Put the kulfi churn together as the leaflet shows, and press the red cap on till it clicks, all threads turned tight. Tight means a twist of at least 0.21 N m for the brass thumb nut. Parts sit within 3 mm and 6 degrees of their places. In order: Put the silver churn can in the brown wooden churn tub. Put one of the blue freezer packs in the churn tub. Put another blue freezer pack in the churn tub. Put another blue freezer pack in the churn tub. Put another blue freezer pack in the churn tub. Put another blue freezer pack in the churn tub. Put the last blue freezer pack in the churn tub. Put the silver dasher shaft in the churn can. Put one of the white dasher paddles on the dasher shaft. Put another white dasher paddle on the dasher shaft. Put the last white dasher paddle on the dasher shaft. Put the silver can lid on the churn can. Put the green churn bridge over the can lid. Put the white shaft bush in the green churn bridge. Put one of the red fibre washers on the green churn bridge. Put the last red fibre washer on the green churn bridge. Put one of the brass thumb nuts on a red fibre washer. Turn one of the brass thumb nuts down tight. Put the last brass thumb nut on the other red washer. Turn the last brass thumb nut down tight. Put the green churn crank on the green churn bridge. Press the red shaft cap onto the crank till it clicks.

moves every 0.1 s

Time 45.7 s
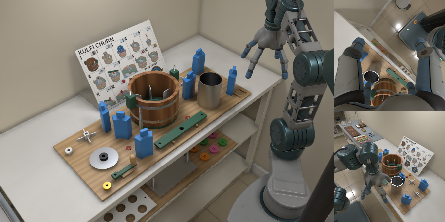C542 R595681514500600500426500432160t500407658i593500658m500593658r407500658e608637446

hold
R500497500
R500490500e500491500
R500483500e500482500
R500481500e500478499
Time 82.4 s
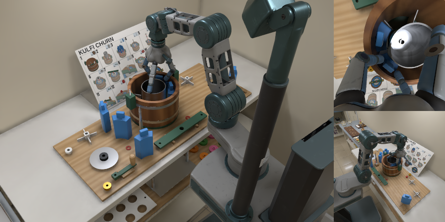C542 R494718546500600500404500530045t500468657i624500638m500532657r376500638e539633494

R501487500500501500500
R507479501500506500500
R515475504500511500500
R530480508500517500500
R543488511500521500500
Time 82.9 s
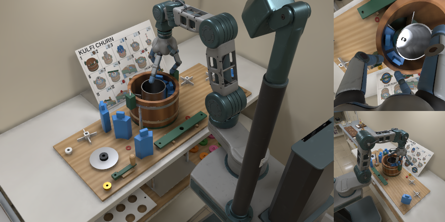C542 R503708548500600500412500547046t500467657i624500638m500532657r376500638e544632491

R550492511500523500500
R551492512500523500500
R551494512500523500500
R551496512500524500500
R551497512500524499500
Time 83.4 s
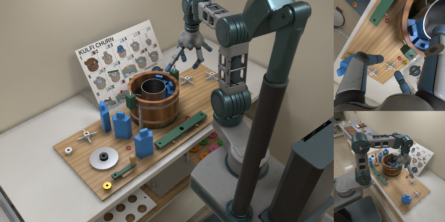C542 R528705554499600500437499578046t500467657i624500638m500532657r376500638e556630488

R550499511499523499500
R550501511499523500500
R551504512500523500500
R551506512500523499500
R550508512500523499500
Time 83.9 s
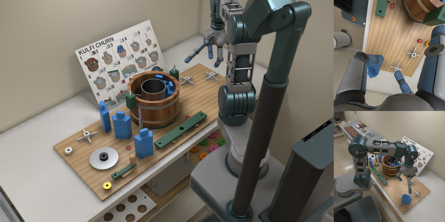C542 R557706560500600499480500598046t500467657i624500638m500532657r376500638e564630489

R549508512500523500500
R549509511500523500500
R546510510500522499500
R538510509501519499500
R522512505501513499500
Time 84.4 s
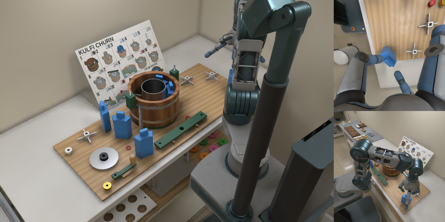C542 R580711566500600500518500598046t500467657i624500638m500532657r376500638e571631495

R508512502500507500500
R500508500
hold
hold
hold
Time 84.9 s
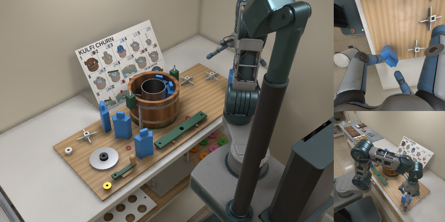C542 R581714566500600500522500598046t500467657i624500638m500532657r376500638e572631497

hold
R499506500
R499512500
R499516500
R500514500
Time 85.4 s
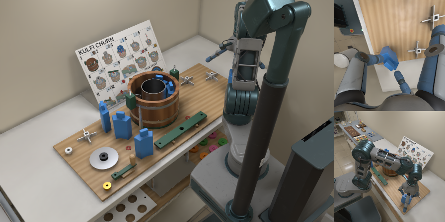C542 R581719566500600499522501598046t500467657i624500638m500532657r376500638e572632498

R500509499
hold
hold
hold
Rt500511500m500489500
hold
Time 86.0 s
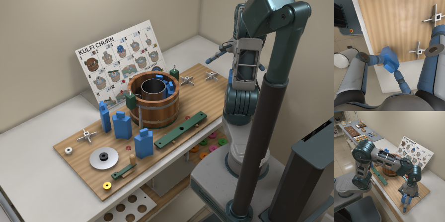C542 R581721565500600500522500598037t500472657i624500638m500528657r376500638e572632498

Rt500512500m500489500
Rt500502499i499500501m500497499
Rt500506496i496500504m500488494r502500502
Rt500512493i493500506m500478488r505500505
Rt500516492m500475486r507500506
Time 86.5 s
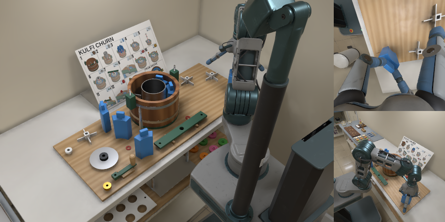C542 R581721566500600500522500598026t500477656i620500642m500523656r379500641e572632498

R500499500i493500505r507500506
Rt500516492i493500505m500476487r507500506
Ri493500505r507500505
Ri493500505r506500504
Ri493500505r505500503
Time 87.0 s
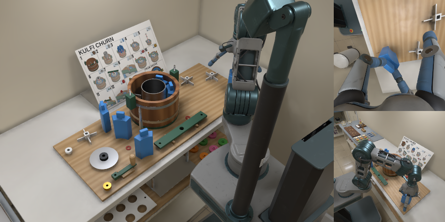C542 R581721566500600500522501598026t500478656i610500649m500523656r389500649e572632498

Ri493500504r506500504
Rt500515493i493500504r507500504
Ri493500504r507500504
Ri493500504
R500498500r505500502
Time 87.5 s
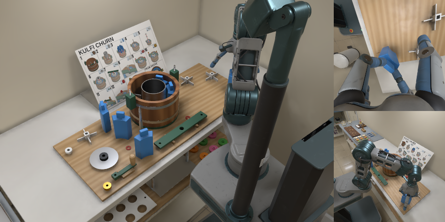C542 R581721566500600500522501598026t500478656i600500655m500523656r397500653e572632498

hold
Rr504500502
hold
hold
R500493500
R500485500
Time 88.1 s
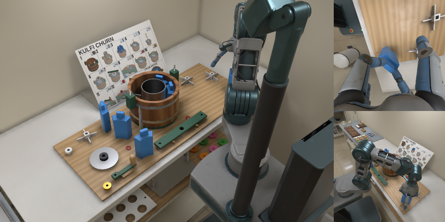C542 R581719566500600500522500598026t500478656i598500656m500523656r402500656e572632498

R496473497500501500500
R491465493500503500500
R479462487500506500500
R469465480500508500500
R463467477500508500500
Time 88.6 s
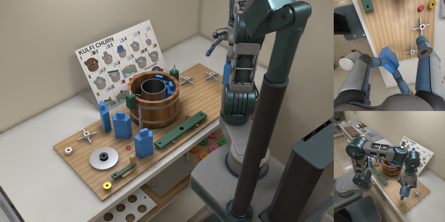C542 R571701559500600501531500595026t500478656i598500656m500523656r402500656e567630489

R463468476499508500500
R463467476499508500500
R463468476499509500500
R462469475500509500500
R461472475499509500500
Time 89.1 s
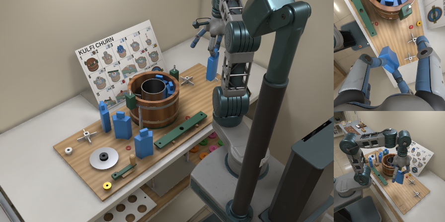C542 R553686548500600501544499590026t500478656i598500656m500523656r402500656e560629476

R459475474499509500500
R458479473499508500500
R456483472500508500500
R455487472500509500500
R455492472499509500500
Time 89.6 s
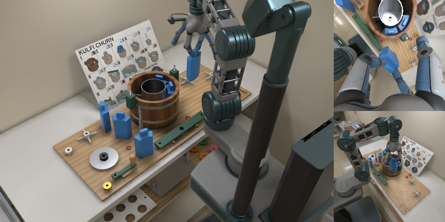C542 R528676532501600501559499580026t500478656i598500656m500523656r402500656e552629467

R455496471499508501500
R454498471500508501500
R455498470500508500500
R458499473500508500500
R464502477500507501500
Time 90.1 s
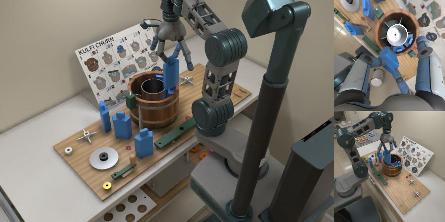C542 R504675517501600501571499570026t500478656i598500656m500523656r402500656e545629461

R478507486499505501500
R492511495
R500508500500501500500
hold
R500499500
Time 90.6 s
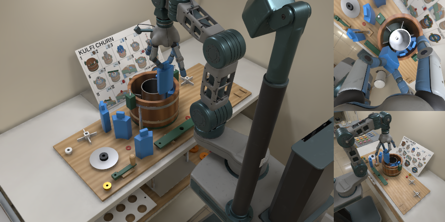C542 R501679515501600500574500568026t500478656i598500656m500523656r402500656e543629459

hold
Rm500475486r501500500
hold
R500500500
R500506500
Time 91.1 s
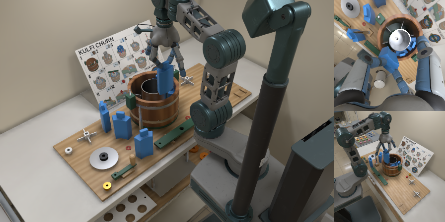C542 R501679515500600500574500568026t500478656i598500656m500523656r403500656e544629459

R501513500500499500500
R501526499
R501537499
R501543499
R502544498
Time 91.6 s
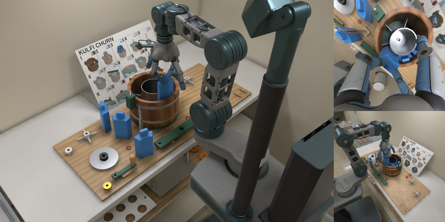C542 R501697515501600500573500568026t500478656i598500656m500523656r403500656e544629458

R502543499
R500540499
R499533500
R500524500
R501517499
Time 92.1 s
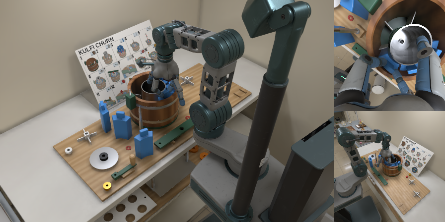C542 R501714515501600500573500568026t500478656i598500656m500523656r403500656e543629459

R500513499
R500507500
hold
hold
hold
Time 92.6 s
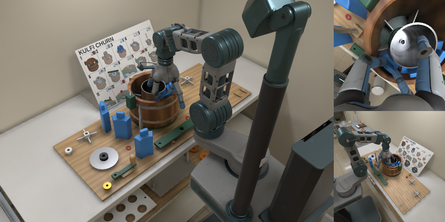C542 R501718515500600500573500568026t500478656i598500656m500523656r403500656e542629460

hold
Rt500507497m500487494
Rt500500501m500499500
Rt500498500m500502500
Rt500496500m500504500
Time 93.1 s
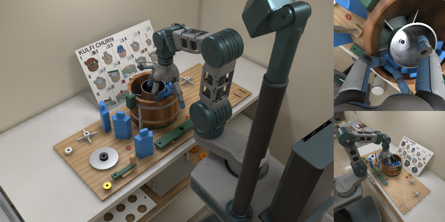C542 R501718515500600500573500568030t500476657i598500656m500525657r403500656e542629460

Rt500494499i507500496m500506499r492500496
Rt500493500i515500491m500507500r483500490
Rt500495501i518500488r482500489
Ri516500489m500503501r483500489
Ri512500491r487500491
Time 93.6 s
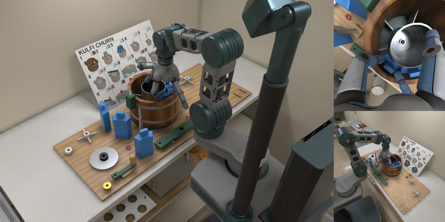C542 R501718515500600500573500568044t500468657i615500646m500532657r385500646e542629460

Ri508500494
Ri506500495r495500496
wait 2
Rr499500499
hold
R500501500
hold
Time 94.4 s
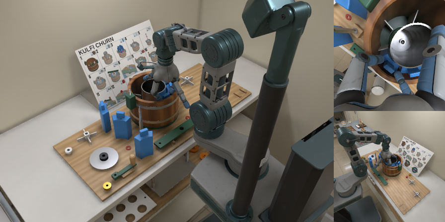C542 R501718515500600500573500568045t500468657i624500638m500532658r376500638e542629460

hold
hold
R500494500t500499500m500501500
R499488500
R495480497500504500500
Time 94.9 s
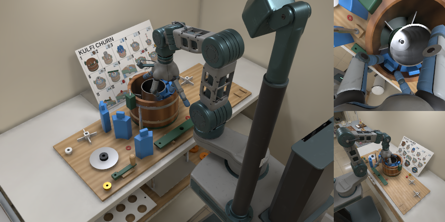C542 R501715514500600500573500568046t500467657i624500638m500533658r376500638e542629459

R489477494500508500500
R475483486500512500500
R463493479500516500500
R456498476500518500500
R456498476500518500500
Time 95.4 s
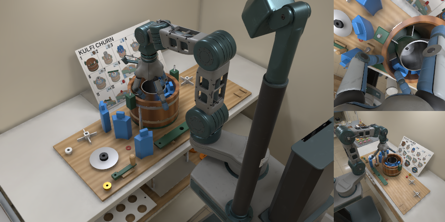C542 R486708507501600500587499549047t500467657i624500638m500533658r376500638e537629457

R457498476499518501500
R456498475500518501500
R456498475500518501500
R458499476500517501500
R466507482500517501500
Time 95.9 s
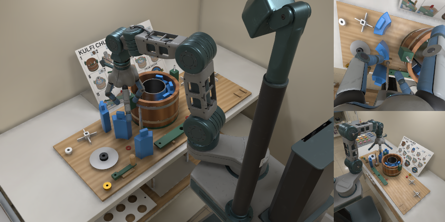C542 R463707494500600500598500517047t500467657i624500638m500533658r376500638e523630456

R476516488500515500500
R488518494500510501500
R497514498500505501500
R501507500
hold
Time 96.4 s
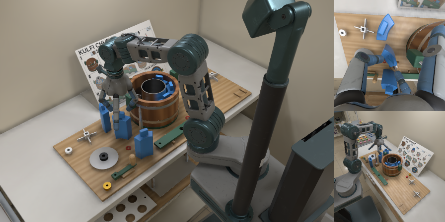C542 R457714490500600500600500501047t500467657i624500638m500533658r376500638e517632455

hold
hold
R500506501
R499512501500499500500
R499515501500498500500
R500514501
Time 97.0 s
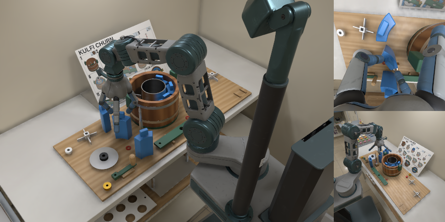C542 R456719491500600500600500503047t500467657i624500638m500533658r376500638e516632456

R501509500
hold
hold
hold
hold
Rt500512500m500488500
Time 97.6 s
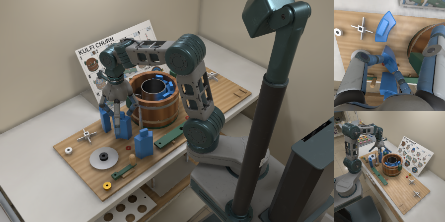C542 R456721491500600500600500503047t500467657i624500638m500533658r376500638e515632456

hold
Rt500512500m500487500
Rt500503499m500495498
Rt500508495i498500502m500487493r502500502
Rt500515491i494500505m500477486r506500505
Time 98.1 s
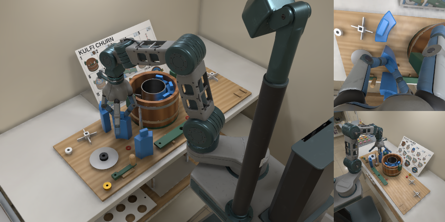C542 R456721491500600500600500503027t500477657i623500639m500524657r377500639e515632456

Rt500517490i493500506m500474485r507500506
Rt500517491i493500506m500474485r507500506
Ri493500505m500474486r507500505
Rt500516492i493500505r507500505
Ri493500505r507500505
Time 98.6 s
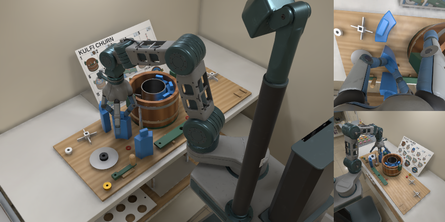C542 R456721491500600500600500503026t500478656i612500648m500523657r388500648e515632457

Ri493500505r507500505
Ri493500505r507500505
hold
Ri498500501r502500501
Ri502500498r498500498
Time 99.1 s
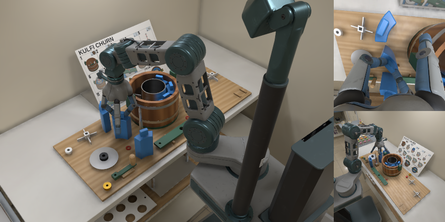C542 R456721491500600500600500503026t500478656i605500653m500523657r395500653e515632457

hold
R500498500i499500500r501500500
Ri494500503r506500503
R500499500
Ri493500503r507500503
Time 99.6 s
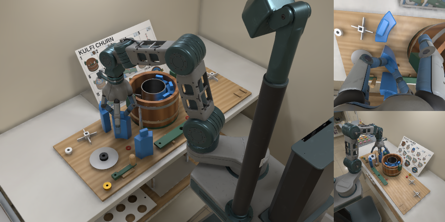C542 R456721491500600500600500503026t500478656i602500654m500523657r398500654e515632456

R500498500i495500503r505500503
R500493500
R501485500
R501471500500498500500
R500458500500495500500
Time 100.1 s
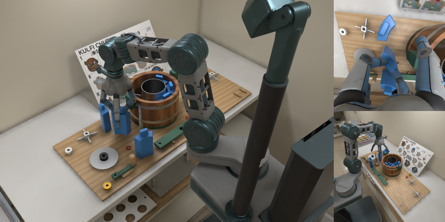C542 R456712491500600500600500505026t500478656i598500656m500523657r402500656e517632456

R500449500500491500500i501500499m500473485r499500499
R500446500500488500500
R500445501500487500500
R501446501499487499500i499500500r501500500
R502446504499487499500
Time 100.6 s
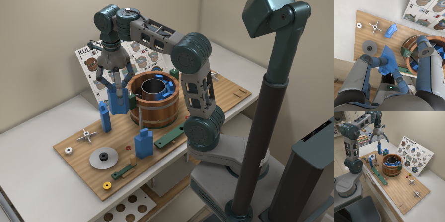C542 R456684491500600500596500527026t500478656i598500656m500523657r402500655e519631456

R503448510500486499500
R508456523500485500500
R514468536499484500500
R518481546499485499500
R519492550500486499500
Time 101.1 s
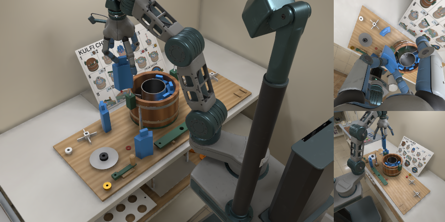C542 R463666507500600500585500552026t500478656i597500656m500523657r403500656e515634469

R519501551500487500500
R520506551500487500500
R520512550500487500500
R518516548500487500500
R516518544501488500500
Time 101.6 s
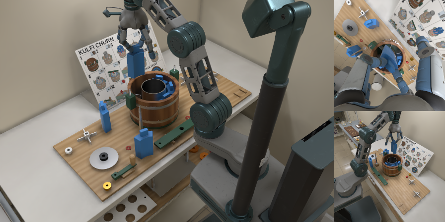C542 R473672534500600499570501571026t500478656i597500656m500523657r403500656e518637486

R515518538501490500500
R510517522501493500500
R503514508500496500500
R500507499
R500502499
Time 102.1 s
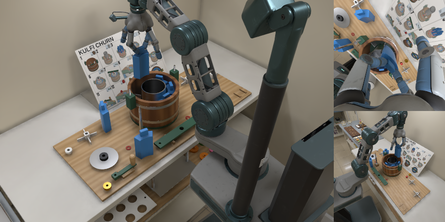C542 R476679541500600499563500577026t500478656i597500656m500523657r403500656e520638491

hold
hold
hold
hold
R500505499
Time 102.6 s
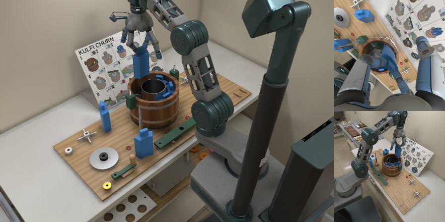C542 R476679542500600500563500577026t500478656i597500656m500523657r403500656e520638490

R500513499
R500526500
R500536501
R499543501t500515493
R499545501
